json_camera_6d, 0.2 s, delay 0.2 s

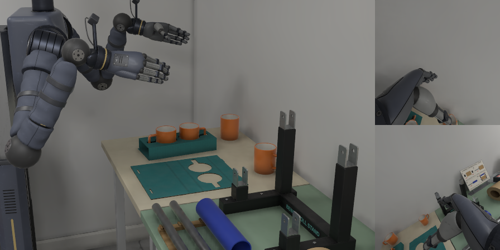R -113 -158 1520, 42 23 88, 90 2 -44, 96, tips 15 -12 123, 21 106 124, 4 106 125, -13 107 122, -28 104 102. L -38 -338 2050, 75 48 -46, -60 22 -77, 96, tips 15 12 123, 21 -106 124, 4 -106 125, -13 -107 122, -28 -104 102. Base. Camera 1622, 0 -95 -32
{"right": {"position": [-0.113, -0.158, 1.520], "rotation": [0.115, -0.974, 0.195, 0.900, 0.019, -0.436], "gripper": 0.096, "thumb": [0.015, -0.012, 0.123], "index": [0.021, 0.106, 0.124], "middle": [0.004, 0.106, 0.125], "ring": [-0.013, 0.107, 0.122], "little": [-0.028, 0.104, 0.102]}, "left": {"position": [-0.038, -0.338, 2.050], "rotation": [0.267, -0.852, -0.451, -0.604, 0.216, -0.767], "gripper": 0.096, "thumb": [0.015, 0.012, 0.123], "index": [0.021, -0.106, 0.124], "middle": [0.004, -0.106, 0.125], "ring": [-0.013, -0.107, 0.122], "little": [-0.028, -0.104, 0.102]}, "base": [0.000, 0.000, 0.000]}

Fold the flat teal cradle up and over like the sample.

{"right": {"position": [-0.110, -0.156, 1.519], "rotation": [0.118, -0.974, 0.194, 0.900, 0.023, -0.435], "gripper": 0.096, "thumb": [0.015, -0.012, 0.123], "index": [0.021, 0.106, 0.124], "middle": [0.004, 0.106, 0.125], "ring": [-0.013, 0.107, 0.122], "little": [-0.028, 0.104, 0.102]}, "left": {"position": [-0.034, -0.336, 2.048], "rotation": [0.271, -0.850, -0.452, -0.604, 0.215, -0.767], "gripper": 0.096, "thumb": [0.015, 0.012, 0.123], "index": [0.021, -0.106, 0.124], "middle": [0.004, -0.106, 0.125], "ring": [-0.013, -0.107, 0.122], "little": [-0.028, -0.104, 0.102]}, "base": [0.036, -0.003, -0.188]}
